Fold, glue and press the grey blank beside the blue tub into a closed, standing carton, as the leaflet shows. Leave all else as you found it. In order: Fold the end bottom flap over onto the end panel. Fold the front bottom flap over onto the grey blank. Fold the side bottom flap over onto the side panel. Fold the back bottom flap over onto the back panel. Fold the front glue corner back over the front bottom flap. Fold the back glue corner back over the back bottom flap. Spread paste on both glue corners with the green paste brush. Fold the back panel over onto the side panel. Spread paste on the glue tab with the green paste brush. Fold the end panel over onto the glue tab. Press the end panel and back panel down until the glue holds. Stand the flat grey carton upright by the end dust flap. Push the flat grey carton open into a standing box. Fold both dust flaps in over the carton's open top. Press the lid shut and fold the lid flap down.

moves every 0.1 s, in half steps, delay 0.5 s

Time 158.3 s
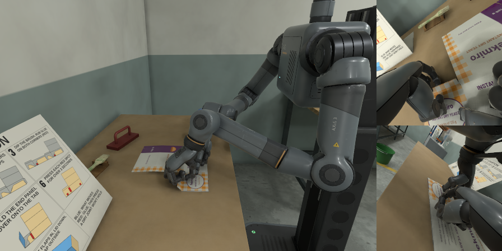C521 R511611428491598482454480413000t535577595i530610621m506540565r487537559e577571531 L493610403517598503596482520006t518470608i525438609m506456575r487460567e589581371

hold
hold
hold
hold
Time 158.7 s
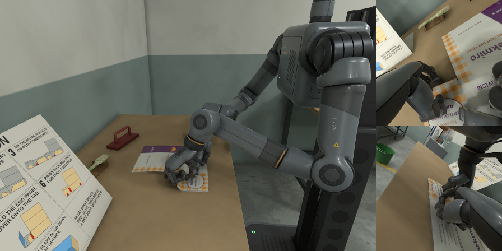C521 R511611428491598482454480413000t535577595i530610620m506540565r487537559e577571531 L493610403517598503596482520006t518470608i525438609m506456575r487460567e589581371

hold
hold
hold
hold
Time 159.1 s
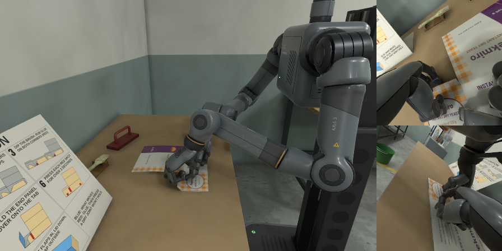C521 R511611428491598482454480413000t535577595i530610620m506540565r487537559e577571531 L493610403517598503596482520006t518470608i525438609m506456575r487460567e589581371

hold
hold
hold
hold
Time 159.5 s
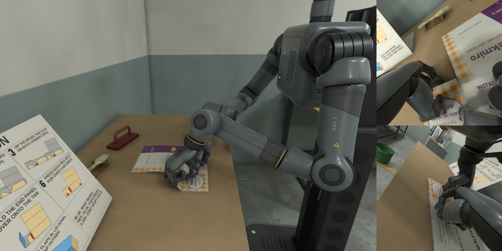C521 R511611428491598482454480413000t535577595i530610620m506540565r487537559e577571531 L493610403517598503596482520006t518470608i525438609m506456575r487460567e589581371

hold
Ri499495502
hold
hold
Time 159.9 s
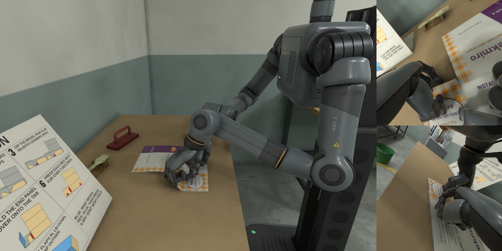C521 R511611428491598482454480413000t535577595i530610620m506540565r487537559e577571531 L493610403517598503596482520006t518470608i525438609m506456575r487460567e589581371

hold
hold
hold
hold
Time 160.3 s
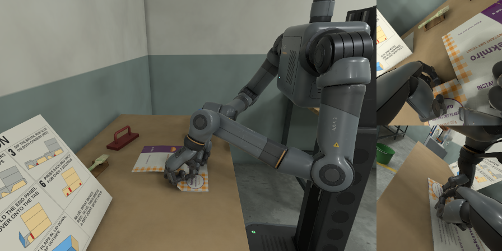C521 R511611428491598482454480413000t535577595i530610620m506540565r487537559e577571531 L493610403517598503596482520006t518470608i525438609m506456575r487460567e589581371

hold
hold
hold
hold
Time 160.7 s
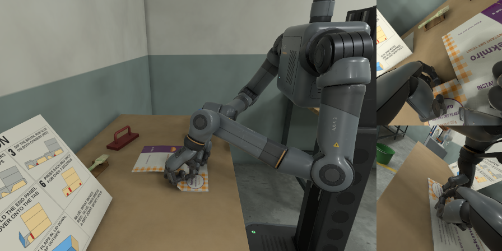C521 R511611428491598482454480413000t535577595i530610621m506540565r487537559e577571531 L493610403517598503596482520006t518470608i525438609m506456575r487460567e589581371

hold
hold
hold
hold
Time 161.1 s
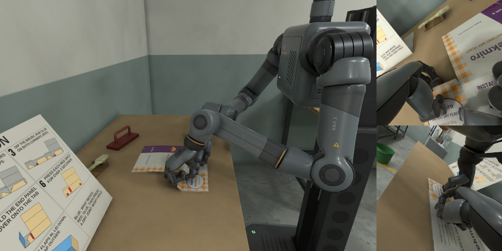C521 R511611428491598482454480413000t535577595i530610621m506540565r487537559e577571531 L493610403517598503596482520006t518470608i525438609m506456575r487460567e589581371

hold
hold
hold
hold
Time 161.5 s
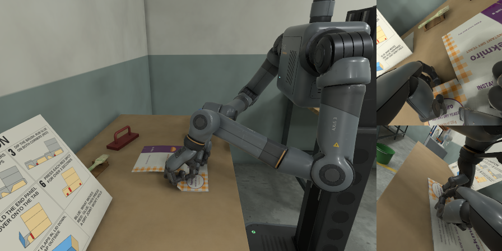C521 R511611428491598482454480413000t535577595i530610621m506540565r487537559e577571531 L493610403517598503596482520006t518470608i525438609m506456575r487460567e589581371

hold
hold
hold
hold
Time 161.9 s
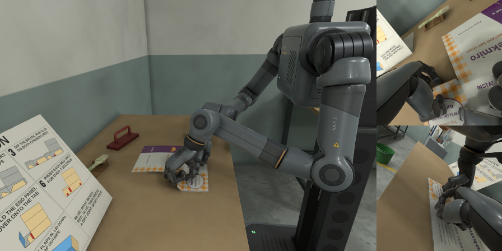C521 R511611428491598482454480413000t535577595i530610621m506540565r487537559e577571531 L493610403517598503596482520006t518470608i525438609m506456575r487460567e589581371

hold
hold
hold
hold
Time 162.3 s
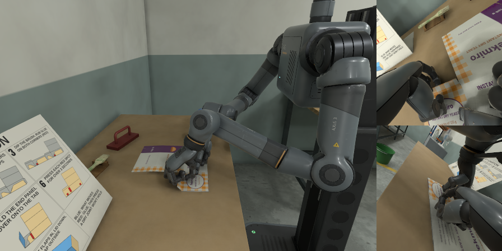C521 R511611428491598482454480413000t535577595i530610621m506540565r487537559e577571531 L493610403517598503596482520006t518470608i525438609m506456575r487460567e589581371

hold
hold
hold
hold
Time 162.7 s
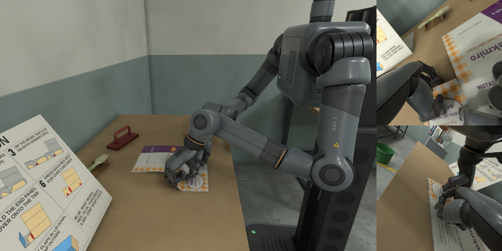C521 R511611428491598482454480413000t535577595i530610621m506540565r487537559e577571531 L493610403517598503596482520006t518470608i525438609m506456575r487460567e589581371

hold
hold
hold
hold
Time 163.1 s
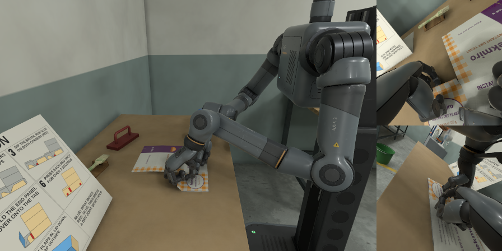C521 R511611428491598482454480413000t535577595i530610621m506540565r487537559e577571531 L493610403517598503596482520006t518470608i525438609m506456575r487460567e589581371

hold
hold
hold
hold
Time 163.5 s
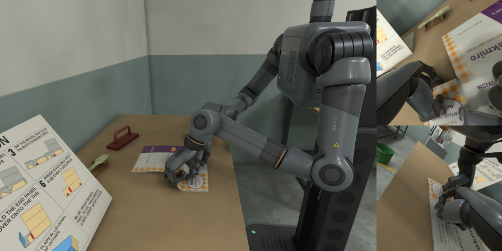C521 R511611428491598482454480413000t535577595i530610621m506540565r487537559e577571531 L493610403517598503596482520006t518470608i525438609m506456575r487460567e589581371

hold
hold
hold
Ri500496502
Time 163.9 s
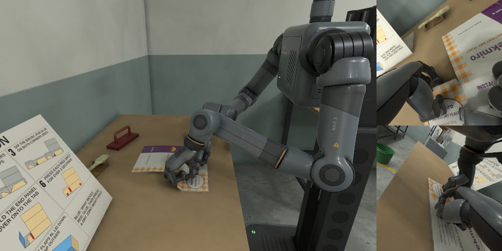C521 R511611428491598482454480413000t535577595i530610621m506540565r487537559e577571531 L493610403517598503596482520006t518470608i525438609m506456575r487460567e589581371

hold
hold
hold
hold
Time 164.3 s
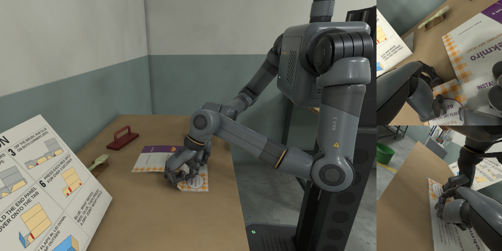C521 R511611428491598482454480413000t535577595i530610621m506540565r487537559e577571531 L493610403517598503596482520006t518470608i525438609m506456575r487460567e589581371

hold
hold
hold
Ri500497501
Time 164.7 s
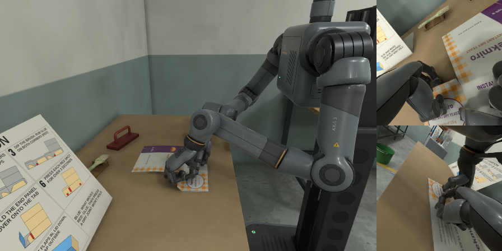C521 R511611428491598482454480413000t535577595i530610621m506540565r487537559e577571531 L493610403517598503596482520006t518470608i525438609m506456575r487460567e589581371

hold
hold
Ri500496502
hold
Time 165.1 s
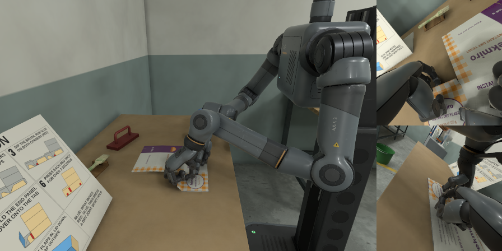C521 R511611428491598482454480413000t535577595i530610621m506540565r487537559e577571531 L493610403517598503596482520006t518470608i525438609m506456575r487460567e589581371

hold
hold
Ri500495501
hold
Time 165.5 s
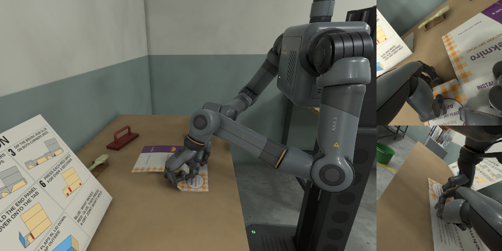C521 R511611428491598482454480413000t535577595i530610621m506540565r487537559e577571531 L493610403517598503596482520006t518470608i525438609m506456575r487460567e589581371

Ri500496501 Li500501501
Ri500497501
hold
hold
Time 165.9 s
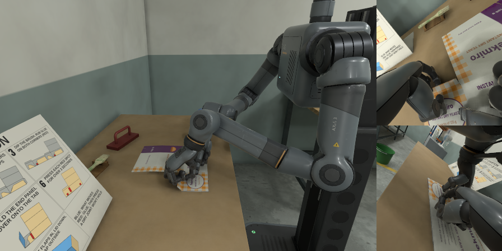C521 R511611428491598482454480413000t535577595i529610621m506540565r487537559e577571531 L493610403517598503596482520006t518470608i525438609m506456575r487460567e589581371

hold
Li500499500
hold
hold
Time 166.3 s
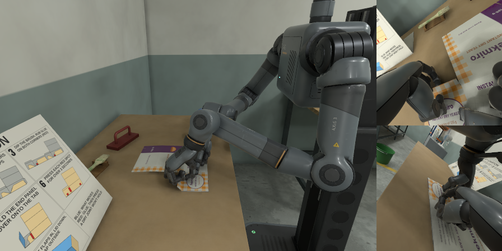C521 R511611428491598482454480413000t535577595i530610620m506540565r487537559e577571531 L493610403517598503596482520006t518470608i525438610m506456575r487460567e589581371

Ri500496501 Li500499500
hold
hold
Ri500495502
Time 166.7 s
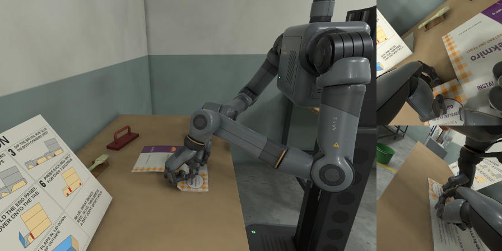C521 R511611428491598482454480413000t535577595i530610620m506540565r487537559e577571531 L493610403517598503596482520006t518470608i525438609m506456575r487460567e589581371

hold
hold
hold
hold
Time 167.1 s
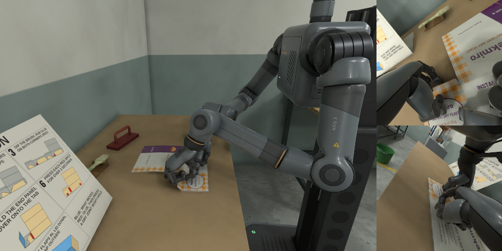C521 R511612428491598482454480413000t535577595i530610620m506540565r487537559e577571531 L493610403517598503596482520006t518470608i525438609m506456575r487460567e589581371

hold
hold
Ri499495502
hold
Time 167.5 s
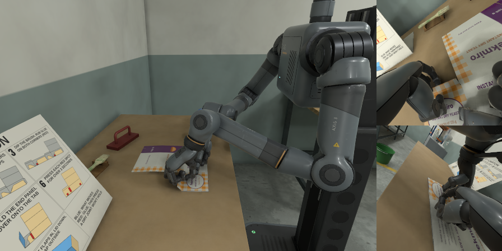C521 R511611428491598482454480413000t535577595i530610620m506540565r487537559e577571531 L493610403517598503596482520006t518470608i525438609m506456575r487460567e589581371

hold
hold
Ri499495503
hold
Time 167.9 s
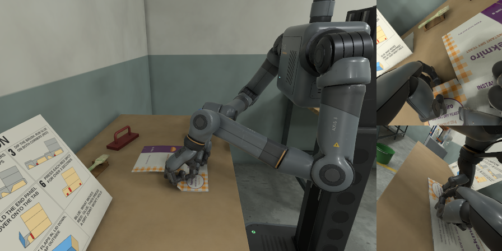C521 R511611428491598482454480413000t535577595i530610620m506540565r487537559e577571531 L493610403517598503596482520006t518470608i525438609m506456575r487460567e589581371

hold
Ri499494502
Ri499492502
Ri499493502
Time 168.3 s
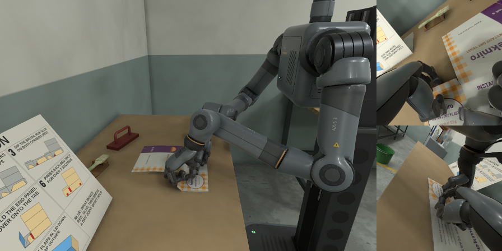C521 R511611428491598482454480413000t535577595i530610621m506540565r487537559e577571531 L493610403517598503596482520006t518470608i525438609m506456575r487460567e589581371

Ri499495501
Ri500497501
hold
R498512504i500497501
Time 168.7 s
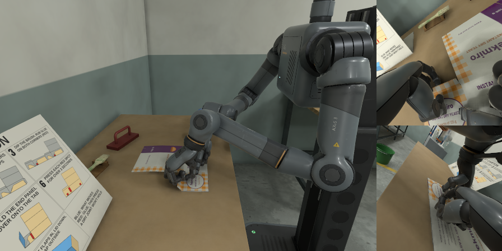C521 R511611428491598482454480413000t535577595i529609622m506540565r487537559e577571531 L493610403517598503596482520006t518470608i525438609m506456575r487460567e589581371

hold
hold
L498504499499498506500t500496500i500504500
L498504499498498512500t500495500i500505500
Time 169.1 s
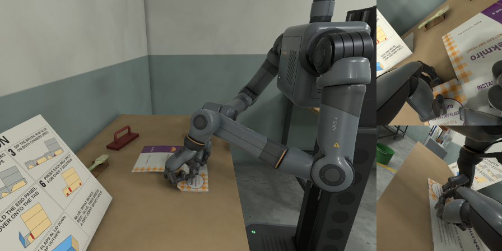C521 R511611428491598482454480413000t535577595i530610621m506540565r487537559e577571531 L493610403517598503596482520006t518470608i525438609m506456575r487460567e589581371

L499504497499498515500
R498508504 L498504499499498515500t500497500i500499500
R498498504
R503486506 L498504499498500504500t499498500
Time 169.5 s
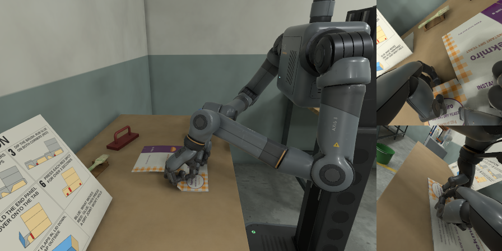C521 R511611428491598482454480413000t535577595i530610621m506540565r487537559e577571531 L493610403515599503597484520005t518469608i525438609m506456575r487460567e590581371

R523478529501496498500 Lt500498501
R545478554497490501500i500500499 L500502500
R550484575496488503500i500502499 L499496502501500503500t500501500i500503499m500500499
R540492586496488503500i500503499 L499490502500500504500t500497498i499507497m500500497r500500497
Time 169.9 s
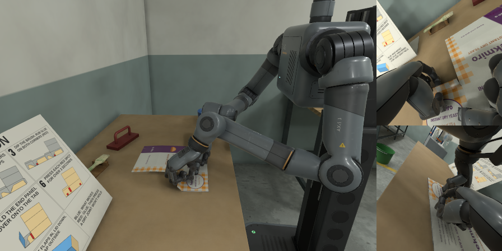C521 R511611429491598483454481413000t535577595i530610621m506540565r487537559e577571531 L493610403506600502597494522000t518464607i525440609m506456575r487460567e594580371

R527496592496488500500 L497486501500500504500t501493496i499510495
R519498595496490500500 L499484502502500505500t501491496i499509495m500500497r500500497
R516498595496490500500 L500484500501500507500t501490496i499509495m500500497r500500497
R516500595497488501500 L503482499501500507500t502491497m500500497r500500497
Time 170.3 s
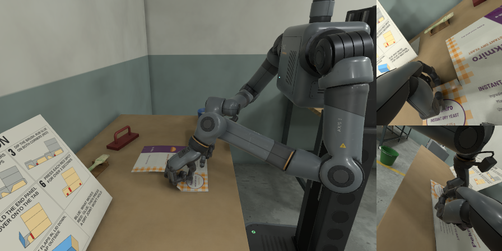C521 R519607439491598482459480411000t535577595i529608621m506540565r487537559e583567542 L493610403505600501598495522000t518463607i525440609m506456575r487460567e595580370

R514500594497488501500 L504470500500500512500m500500497r500500497e513496489
R511498588497490501500 L506456501499500518500i499509495m500500497r500500497
R506498556 L512452500500500521500i499509495m500500497
L516452500501500523500t502492496m500500497r500499497
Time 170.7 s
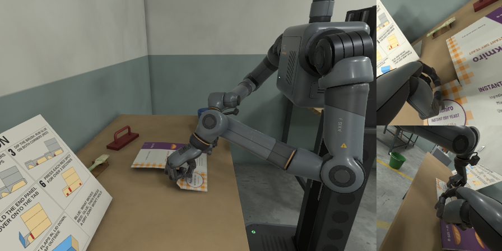C521 R524606458491597478466476409000t535577595i530610621m506540565r487537559e590553560 L492607403501600502598499522000t517461605i525443608m506456571r487460563e596580370

R490502501 L521458500503500529500
R478506499 L522462498503500531500t502491496i500507497m500500497
R473508499 L517474498501500535500m500499498r500499499
R473508499 L512486500502500538500
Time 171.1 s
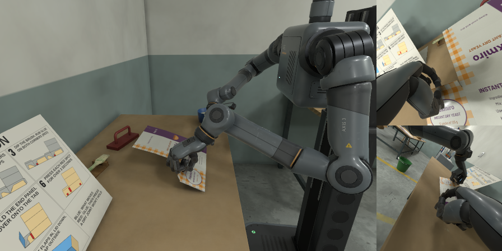C521 R526606475492597475472474407000t535577595i529610621m506540565r487537559e594537570 L493598403489599502597510522000t517460606i525446607m506456567r487460560e600579368

R469504499 L511494501503500540500t502490495i499508496m500499499r500499499e573478508
R463502500 L508498502503500540500e570480522
R464500499 L506502501503500540500e566484543
R462500498 L504504500502500538500i499509495
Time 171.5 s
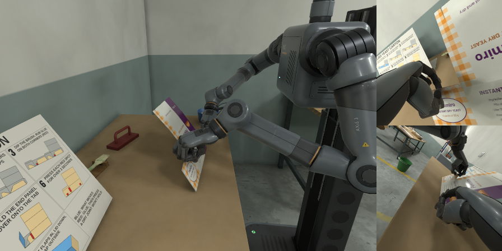C521 R523607475492597476472474407000t535577595i529610621m506540565r487537559e591538569 L497590403467595503592531522000t517459606i525447607m506456564r487459557e613576367

R462502498 L504506502501502523500
R462502498 L501506503
R466500491
R472500485
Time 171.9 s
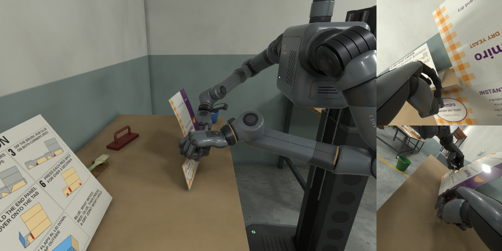C521 R515608475493597476473475407000t535577595i529610621m506540565r487537559e587540566 L497588403441581504579556523000t517458607i525447608m506455563r486458556e627572371

R486500488 L501500498
hold
hold
hold
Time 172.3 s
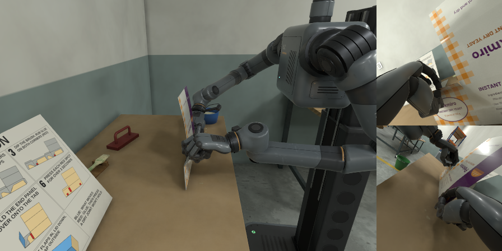C521 R508608474492597476473474407000t535577595i529610621m506540565r487537559e581543563 L498589403434575504573564522000t517458607i524447608m506455563r486458556e632572377

R500502500498500499500
L498500499501502498500
R500500500500500500500 L491500500499512493500
L487498500500524484500
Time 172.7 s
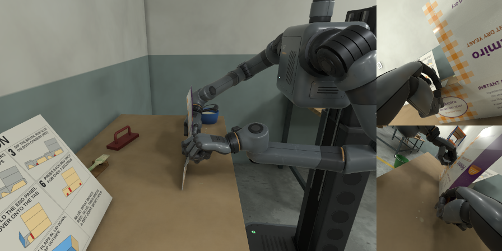C521 R506608473492597476473475407000t535577595i529610621m506540565r487537559e579544562 L498589403434575504573564522000t517458607i524447608m506455563r486458556e632572377

L482498499497528476500
L484498500495528472500
L485498503493528471500
L486500504490526472500
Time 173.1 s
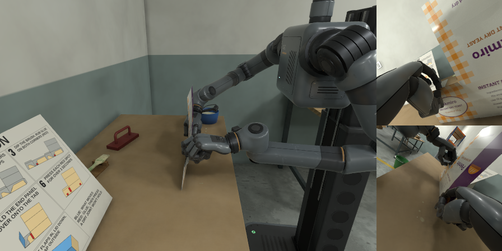C521 R506608473493597475473474407000t535577595i529610621m506540565r487537559e580544562 L497589403435576507576563520000t517458607i524447608m506455563r486458556e630572373

L485498506490526472500
L485500506489526471500
L485500507488526473500
L485502507487526474500
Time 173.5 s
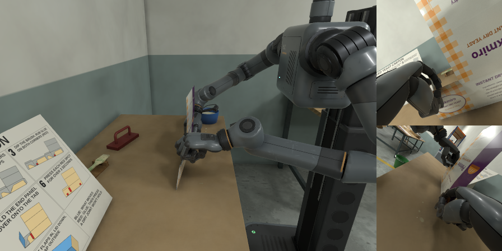C521 R506608473493597475473474407000t535577595i529610621m506540565r487537559e580544562 L494589403450585515587550503000t517458607i524447608m506455563r486458556e619568354

L485502510487526474500
L487504511486526476500
L487504511487530482500
Ri500501500 L489504512493534487500
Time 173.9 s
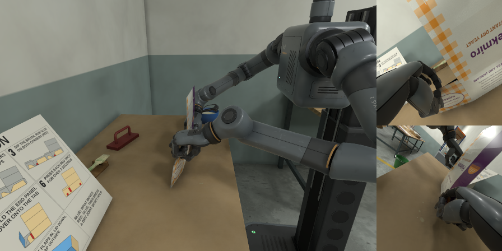C521 R506608473492597475473474407000t535577595i529610621m506540565r487537559e580544562 L491588405471595515593531482000t517458606i524447608m506455563r486458556e599555335

Rm500501500 L490504515497536494500
L489506519501538498500
L493506521503538499500
L494506524503538499500
